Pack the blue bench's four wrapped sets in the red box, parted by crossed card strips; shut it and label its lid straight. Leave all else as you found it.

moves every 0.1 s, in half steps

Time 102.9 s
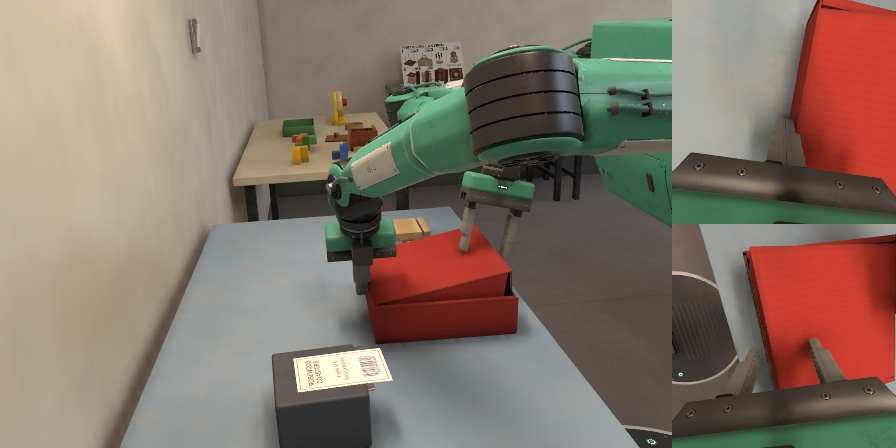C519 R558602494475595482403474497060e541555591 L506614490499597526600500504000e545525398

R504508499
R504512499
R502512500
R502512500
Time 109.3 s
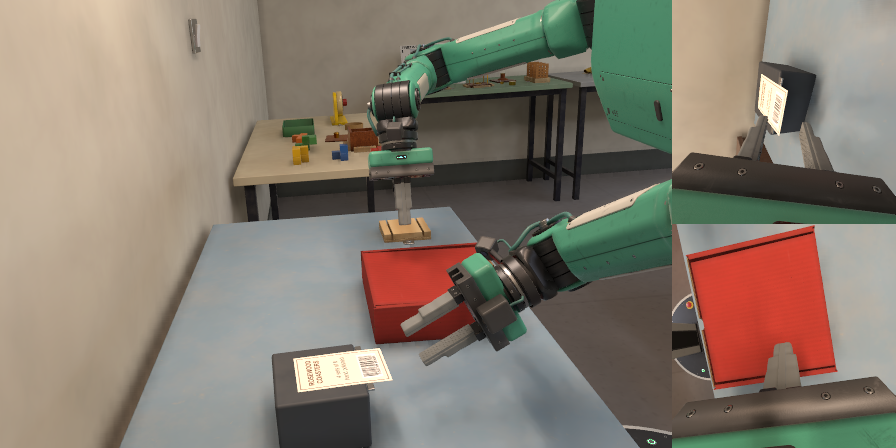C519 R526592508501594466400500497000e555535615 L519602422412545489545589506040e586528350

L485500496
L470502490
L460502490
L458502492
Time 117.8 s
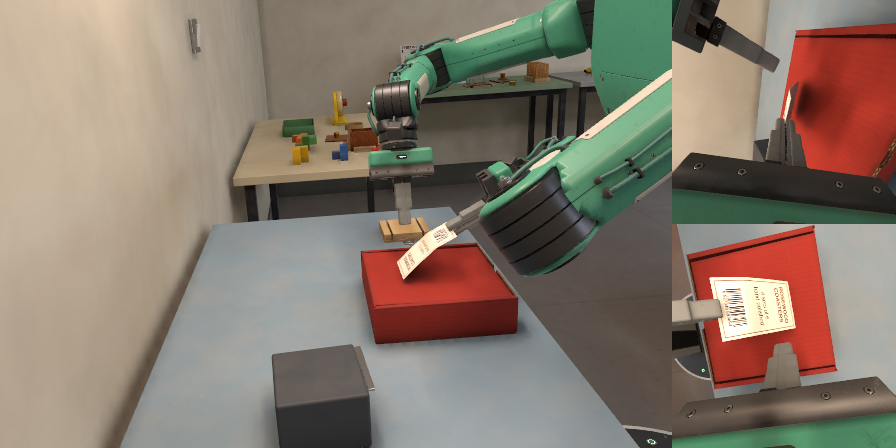C519 R526592508501594466400500497000e555535615 L544590495411545496545589502000e554559412

hold
hold
hold
L501498496
hold
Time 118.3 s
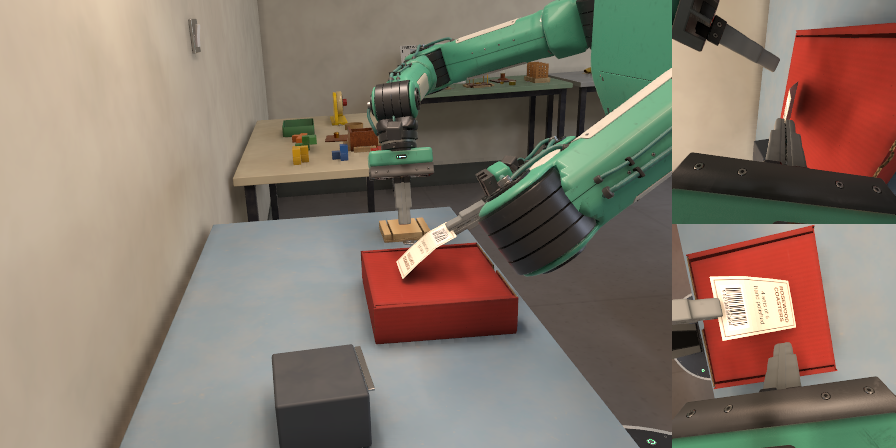C519 R526592508501594466400500497000e555535615 L543590494411545496545589502000e554559412

hold
hold
R503506477 L502512500
R501514455 L504528499500502500500
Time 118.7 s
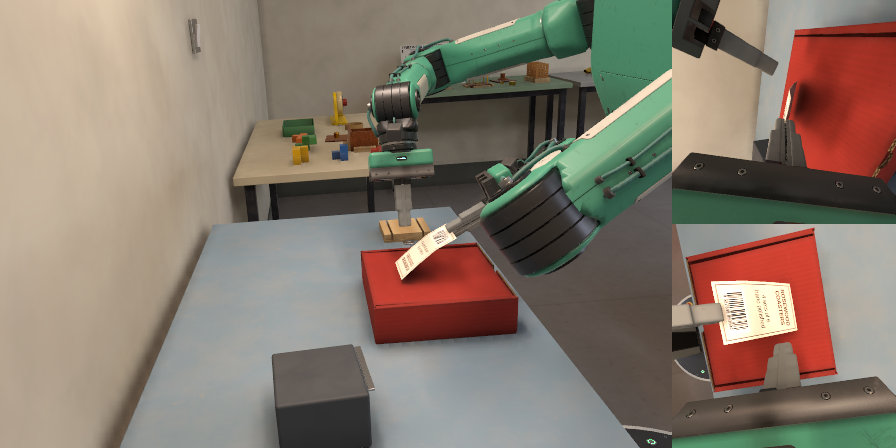C519 R526593505501594465400500497000e554535614 L543592495411545496545589502000e554560412

R499526431 L508536497
R498536421e467522428 L510534496
R500544435 L512534498
R500544460500500500500 L514532500
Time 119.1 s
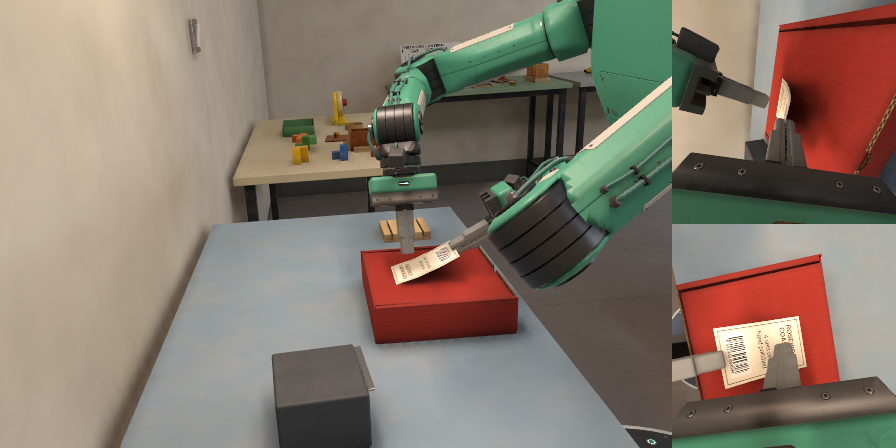C519 R525601492501594466400500497000e548540601 L545600494411545497545589502000e557563411

R501538484 L516532501
R501526496 L512528502
R502514502 L510522500
L508514501
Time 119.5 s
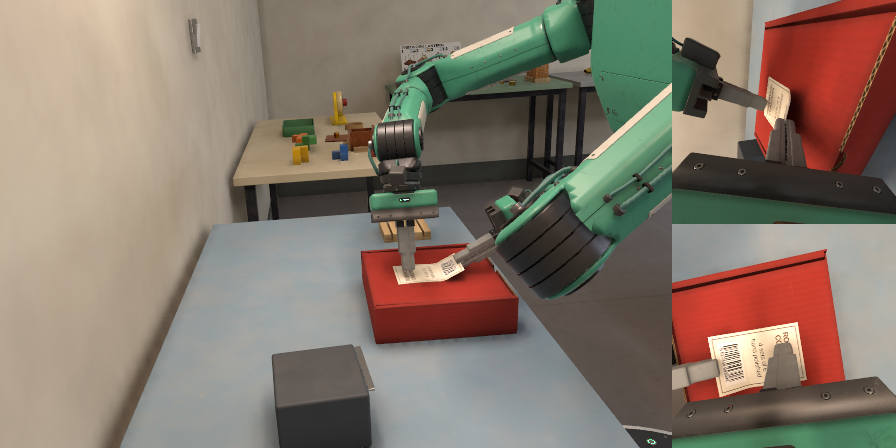C519 R525606491501594466400500497000e549544599 L547605494411545497545589502000e559566412

hold
hold
hold
R502500500
R502502500
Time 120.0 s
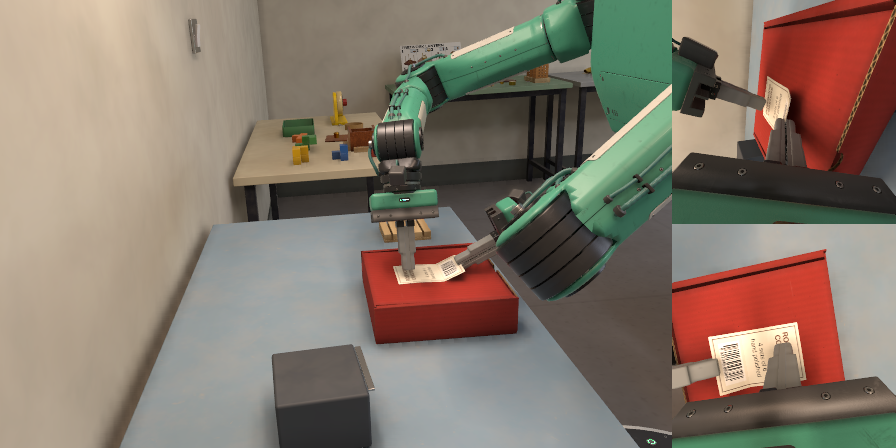C519 R525606491501594466400500497000e549544599 L547606494411545497545589502000e559567412

R502504500
R502508500
R502510500
R504510499
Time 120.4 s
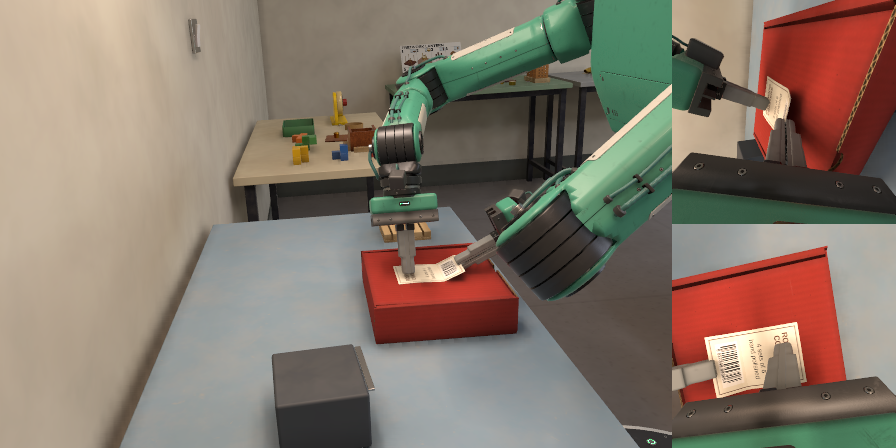C519 R525608491501594466400500497000e549545599 L547606494411545497545589502000e559567412

R504510499
R502498500 L502498500500500500500
hold
hold
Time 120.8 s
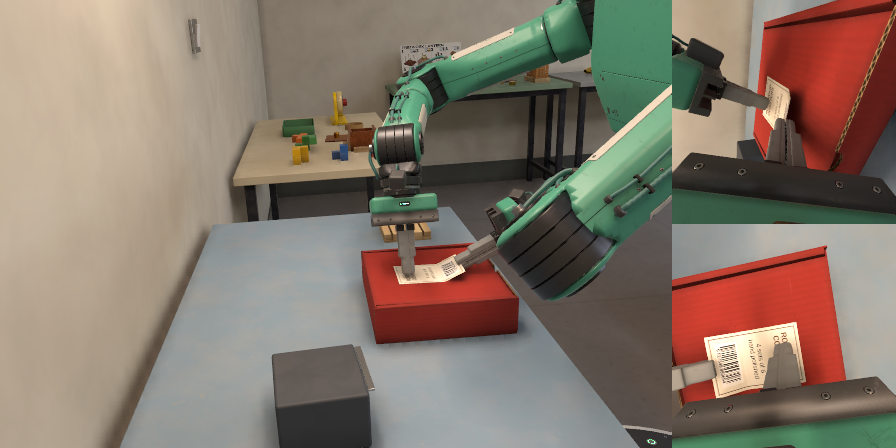C519 R525608491501594466400500497000e549545599 L547606495411545497545589502000e559567412

hold
hold
hold
R504502499
R504506497 L502500500500500500510
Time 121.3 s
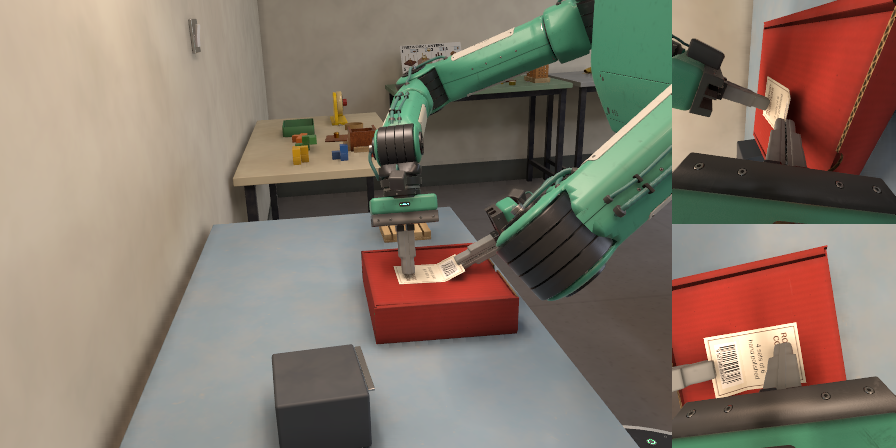C519 R525608491501594466400500497000e549545599 L547606495411545497545589502000e559567412

hold
hold
hold
L502496500
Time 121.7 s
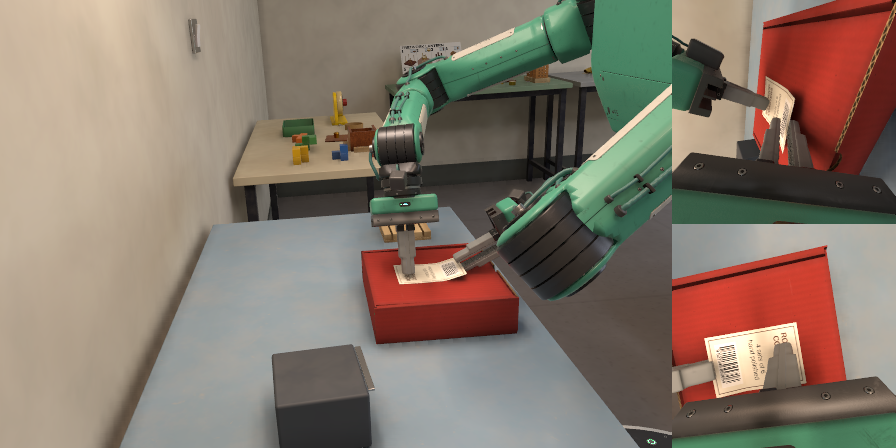C519 R525608491501594466400500497000e549545599 L547606495411545497545589502010e559567412

L512494498
L524488498
L534478497e512518500
R504504497 L535468492e549550476
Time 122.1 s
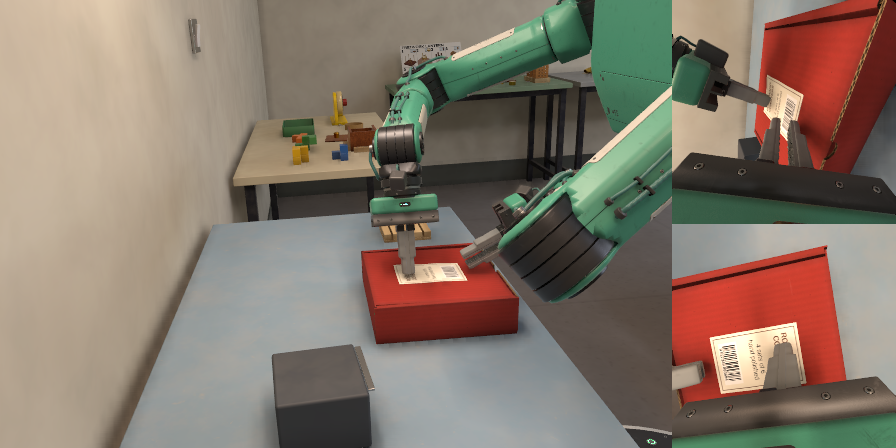C519 R525608491501594466400500497000e549545599 L551603494411545497545589502010e560569413

R508498499 L525454476502500498500e561552452
R516490500 L511444456503498495515e555534437
R536490500 L494450438508496489500e558518416
R551494502 L484462422513494480522e555496396
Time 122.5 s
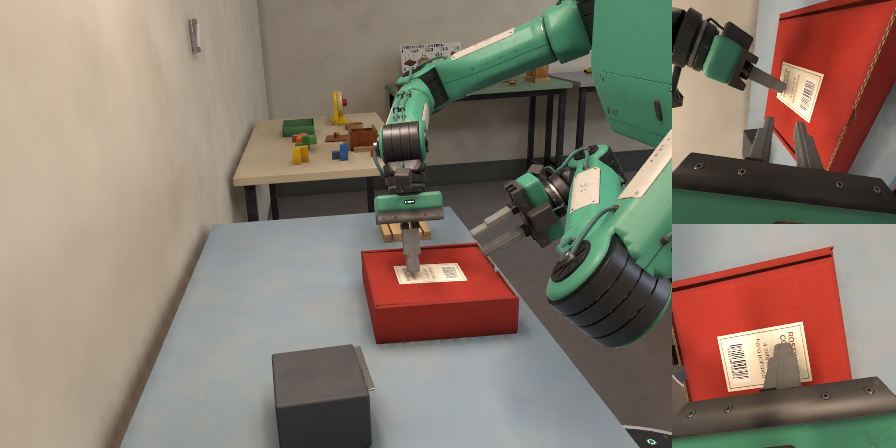C519 R528607491501594466400500497000e549545600 L554594486413550497549587505025e573577400

R547506501 L478470410516492475500e543468384
R526512498 L476474409518492473516e538450383
R510510498 L473478407520490473500e542438382
L473478407520490471516
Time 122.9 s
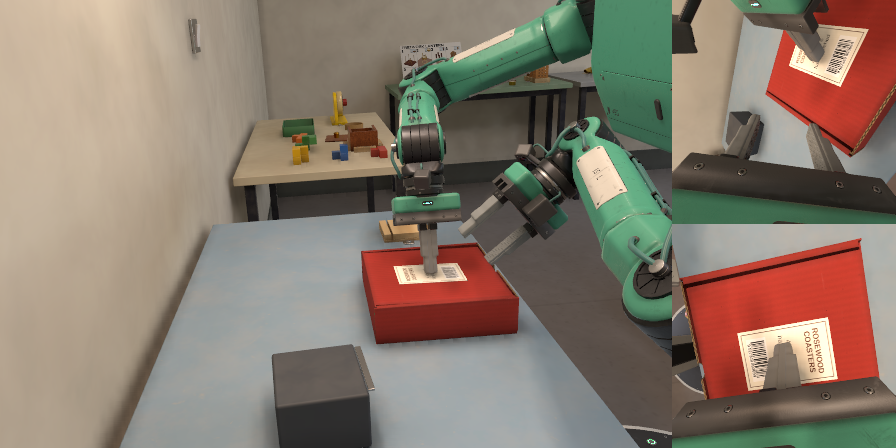C519 R534608491501594466400500497000e551546601 L548588467425566500565574519058e582568376

R502500500 L474478411518492471500
R506496501 L477476415518492473506
R522492501 L486482435515492479500
R539490502 L492486459510496486500
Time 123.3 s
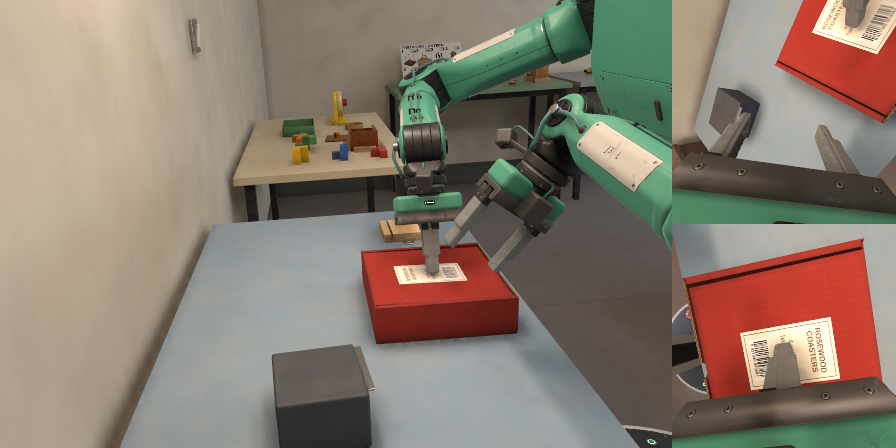C519 R536608491501594466400500497000e551546601 L543584450439579506576557532080e593553356

R547496503 L497492482505498493500
R541504504
R525510504
R509510503
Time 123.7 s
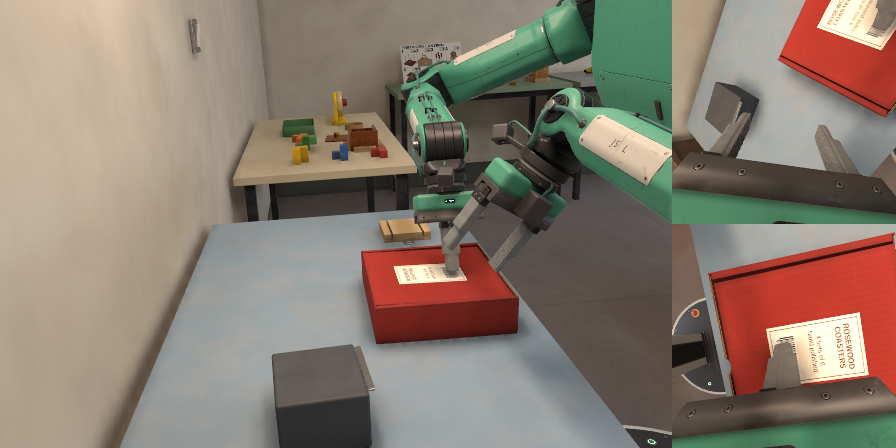C519 R544608491501594466400500497000e552548602 L542583447441581507577554534080e595550353

R502506502
hold
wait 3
L500500502
R502504500
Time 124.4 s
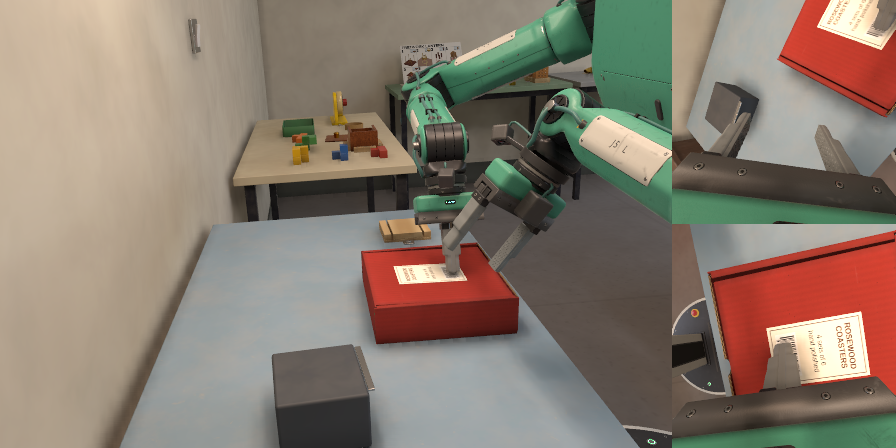C519 R544609491501594466400500497000e552548602 L542583447441580507577554534080e595550353

hold
hold
R502482502
R503460508502500500514
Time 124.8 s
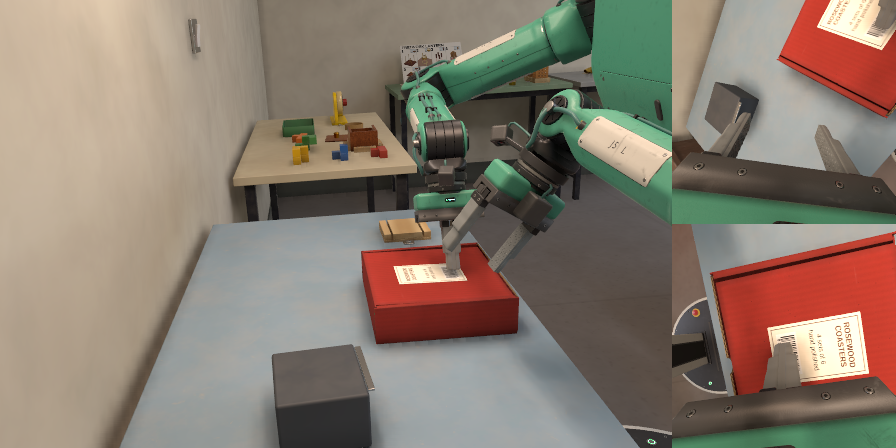C519 R544606491501594466400500497000e552547602 L542584447441581507577554534080e595550354

R502446528 L502498502
R502448552500500500533
R502456577e527458571 L503498504
R502462591500500500520
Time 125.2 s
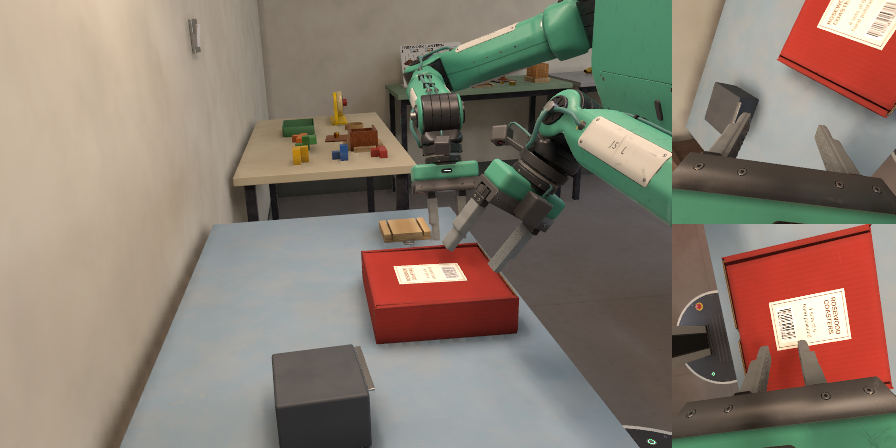C519 R544596503501594466400500497044e555540612 L542584448441581507577554534080e595550354

R501464597
R503468599500500500520
R503468595
R502470589500500500507
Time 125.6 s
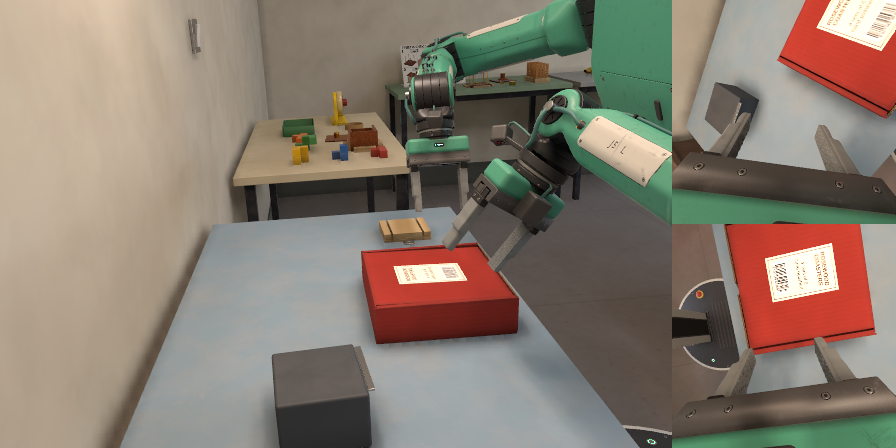C519 R544590524501594466400500497079e567532630 L542583448441580507577554534080e595550354

R501476569
R501486542
R501494520
hold
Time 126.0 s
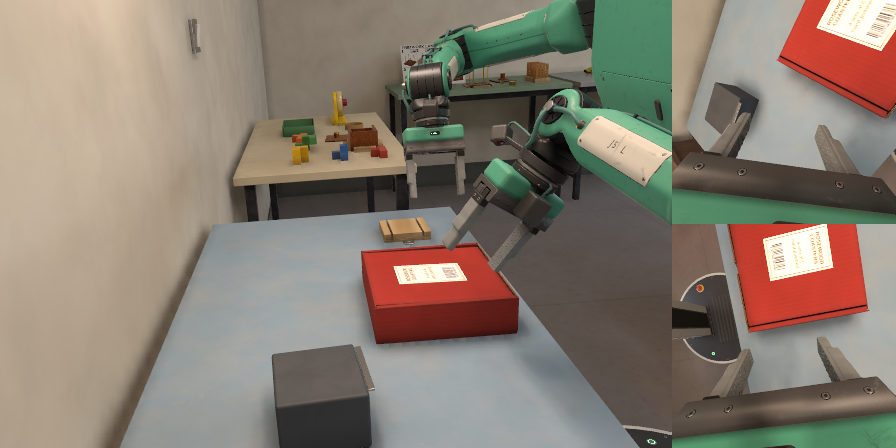C519 R544587532501594466400500497079e575529638 L542584448441581507577554534080e595550354

R502498500
hold
hold
hold
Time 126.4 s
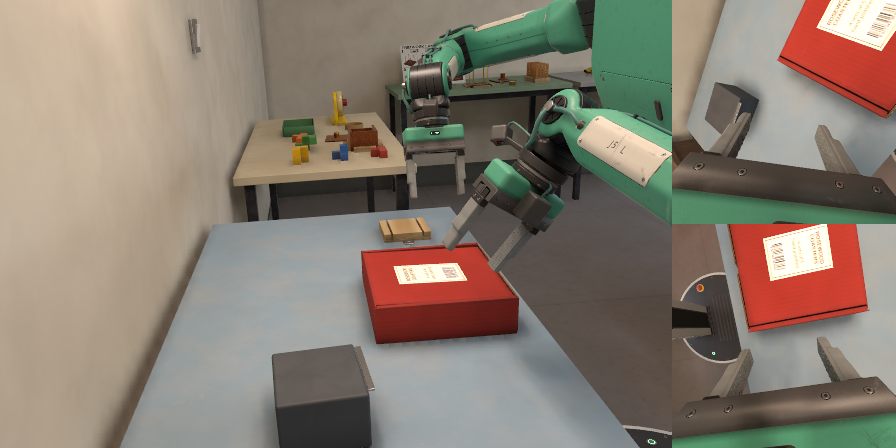C519 R544587532501594466400500497079e575528638 L542584448441581507577554534080e595550354

hold
hold
hold
hold
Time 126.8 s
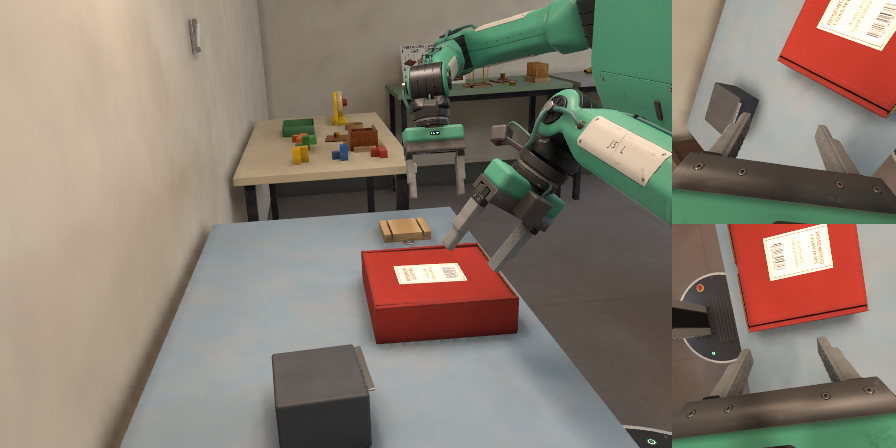C519 R544587532501594466400500497079e575528638 L542584448441581507577554534080e595550354

done
